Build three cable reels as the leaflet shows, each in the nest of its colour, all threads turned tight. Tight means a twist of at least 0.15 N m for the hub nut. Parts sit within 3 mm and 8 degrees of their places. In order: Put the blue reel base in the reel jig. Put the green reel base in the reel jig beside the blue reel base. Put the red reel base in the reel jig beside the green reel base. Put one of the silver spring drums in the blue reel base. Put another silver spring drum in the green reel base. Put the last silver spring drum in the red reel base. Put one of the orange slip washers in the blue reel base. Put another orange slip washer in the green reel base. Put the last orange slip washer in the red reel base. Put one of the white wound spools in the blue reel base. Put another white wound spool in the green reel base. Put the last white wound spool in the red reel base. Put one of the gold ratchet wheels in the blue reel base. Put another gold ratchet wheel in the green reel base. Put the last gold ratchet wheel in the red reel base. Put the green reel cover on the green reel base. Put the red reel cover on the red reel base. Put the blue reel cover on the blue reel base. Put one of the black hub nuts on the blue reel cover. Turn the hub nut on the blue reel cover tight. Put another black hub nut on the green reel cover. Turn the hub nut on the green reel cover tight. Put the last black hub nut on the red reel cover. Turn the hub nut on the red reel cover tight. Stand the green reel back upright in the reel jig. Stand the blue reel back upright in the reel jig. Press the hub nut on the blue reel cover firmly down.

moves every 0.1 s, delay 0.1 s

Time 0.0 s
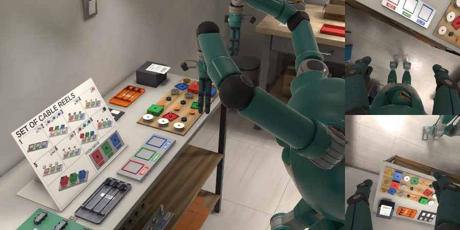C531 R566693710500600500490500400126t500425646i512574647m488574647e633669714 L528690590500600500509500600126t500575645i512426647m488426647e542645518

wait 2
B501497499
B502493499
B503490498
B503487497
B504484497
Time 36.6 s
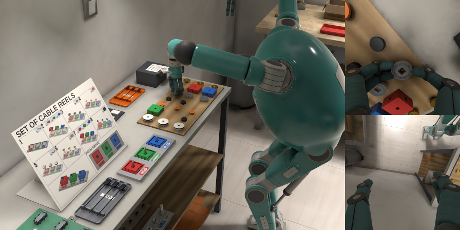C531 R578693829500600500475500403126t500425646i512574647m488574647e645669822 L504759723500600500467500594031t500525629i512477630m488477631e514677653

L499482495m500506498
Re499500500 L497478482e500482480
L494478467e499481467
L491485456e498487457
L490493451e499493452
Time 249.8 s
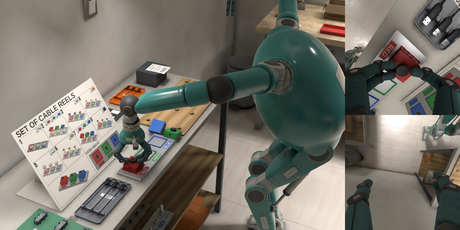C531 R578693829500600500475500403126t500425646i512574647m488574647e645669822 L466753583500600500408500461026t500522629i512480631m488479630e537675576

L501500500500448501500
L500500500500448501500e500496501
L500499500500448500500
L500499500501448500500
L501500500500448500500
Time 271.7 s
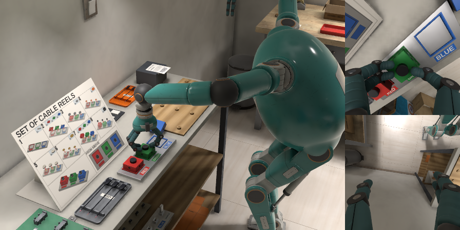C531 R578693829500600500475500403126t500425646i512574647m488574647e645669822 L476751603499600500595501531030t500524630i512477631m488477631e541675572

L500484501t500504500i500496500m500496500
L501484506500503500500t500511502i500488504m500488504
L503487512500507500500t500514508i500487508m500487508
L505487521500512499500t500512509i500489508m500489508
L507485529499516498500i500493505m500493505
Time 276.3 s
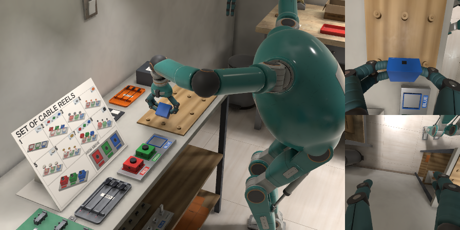C531 R578693829500600500475500403126t500425646i512574647m488574647e645669822 L494744661510597523590500457049t500535634i512469630m488469630e528675587

L514499529516499492500
L513500528516499492500
L513500527517498492500
L513500526517498492500
L513500525516499492500
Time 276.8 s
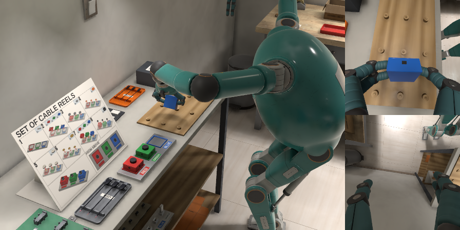C531 R578693829499600500475500403126t500425646i512574647m488574647e645669822 L502743679524581553591500460049t500535634i512469630m488469630e527680586

L514500526516499493500
L514502527517499493500
L514505528517499492500
L515510529515499493500
L514514529513499494500e495533505
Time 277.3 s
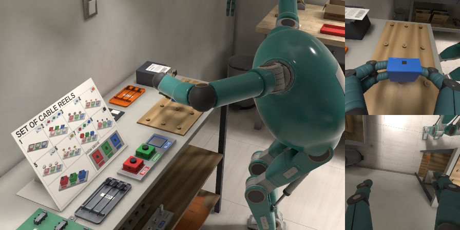C531 R578693829499600500475500403126t500425646i512574647m488574647e645669822 L509745693531561573592500461049t500535634i512469630m488469630e525691587

L512515523510499495500e496534506
L508513515506499497500e499527503
L504506507503500499500e500516502
Lt500489496i500506499m500506499
L500500500
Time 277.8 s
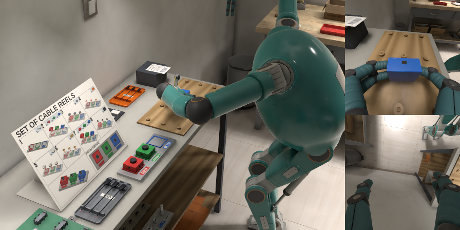C531 R578693829499600500475500403126t500425646i512574647m488574647e645669822 L513750701533551579592499461049t500535634i512469631m488469631e524702589

hold
hold
hold
L499502500499500500500
L499504500
L499504500499500500500e500507501
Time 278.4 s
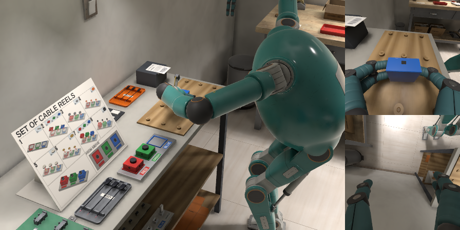C531 R578693829500600500475500403126t500425646i512574647m488574647e645669822 L513751701533552579592499461049t500534634i512468631m488468631e523703589

L500504500e501509500
L500504500
L500503500
L500504500
L500503500
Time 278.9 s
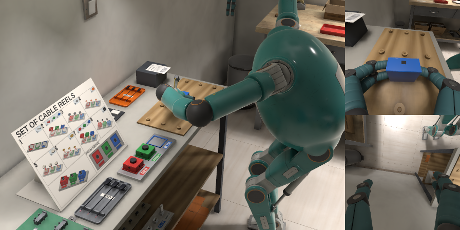C531 R578693829499600500475500403126t500425646i512574647m488574647e645669822 L512753701533552578592499461049t500534634i512468631m488468631e524706589

L500503500
hold
L500502499
L500500500
hold
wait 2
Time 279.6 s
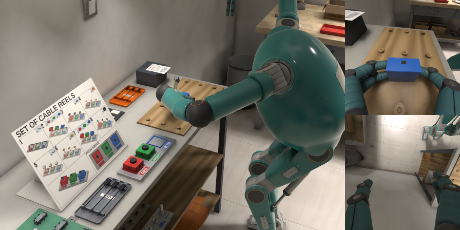C531 R578693829500600500475500403126t500425646i512574647m488574647e645669822 L512754701533553578592499462049t500534634i512468631m488468631e524706589

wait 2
L500500499t500494498i500504499m500504499
L500499498t500499500i500501500m500501500
Lt500501501i500499502m500499502
L499499499t500503504i500497504m500497504
L499499499t500504505i500496506m500496506
Lt500505507i500494509m500494509
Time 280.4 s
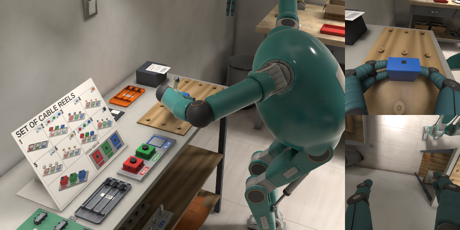C531 R578693829500600500475500403126t500425646i512574647m488574647e645669822 L512753700533553578592499462056t500538637i512465635m488465635e524706589

Lt500503504i500495507m500495507
hold
hold
L500499498t500500499
L499497495e503502496
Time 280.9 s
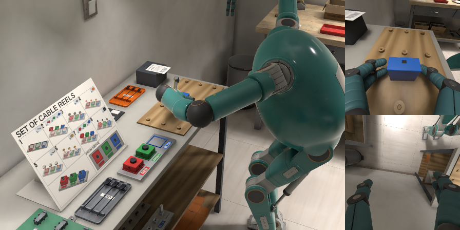C531 R578693829500600500475500403126t500425646i512574647m488574647e645669822 L512753700533552578592499461064t500541641i512460642m488460642e524705589

L497492490t500501500e506503492
L495487487
L495483489498497501500
L497481492496494502500
L498478494494491503500
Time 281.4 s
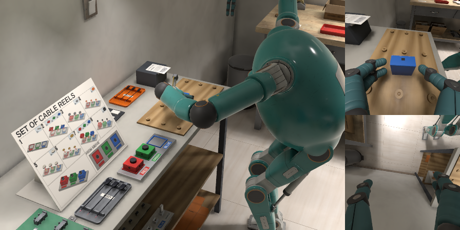C531 R578693829499600500475500403126t500425646i512574647m488574647e645669822 L510746694529555578594499466065t500542641i512460642m488460642e527701584

L499477494492488503500
L501481497491486502500
L502487499490485501500
L502491501489485501500
L502493503489485500500
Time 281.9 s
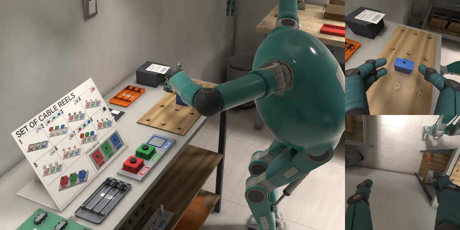C531 R578693829500600500475500403126t500425646i512574647m488574647e645669822 L510737693505571571600499493065t500542641i512460642m488460642e530687581

L503495504489484500500
L503496504490484499500
L503497504490484499500e492486513
L503498504490484499500e490487517
L502498505491484498500
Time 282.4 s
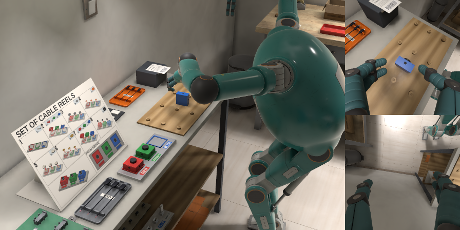C531 R578693829500600500475500403126t500425646i512574647m488574647e645669822 L511736694489582557598499520065t500542641i512460642m488460642e526679588

L502498505492483498500
L502497504492483498500
L502497504493483498500
L502498504493482497500
L502498504494482496500
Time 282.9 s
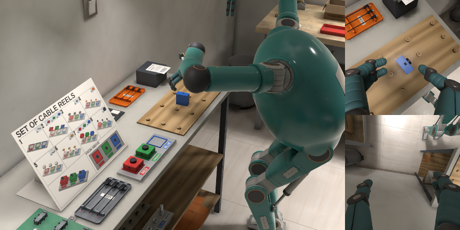C531 R578693829500600500475500403126t500425646i512574647m488574647e645669822 L512735696478589539587500550065t500542641i512460642m488460642e520675600

L501497504495482497500
L501498503496482497500e494491521
L501498503497482497500
L501498503498482497500
L502498503498482497500
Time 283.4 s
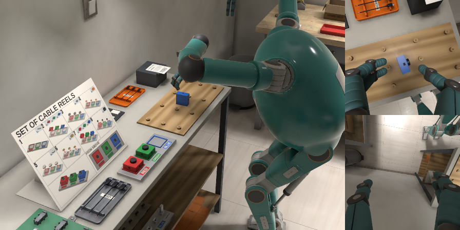C531 R578693829499600500475500403126t500425646i512574647m488574647e645669822 L512733698472593524565500576065t500542641i512460642m488460642e516672611

L501498503499482498500
L501499502499482499500
L501499502500481500500
L501499502500481501500e498494515
L501500502500482501500
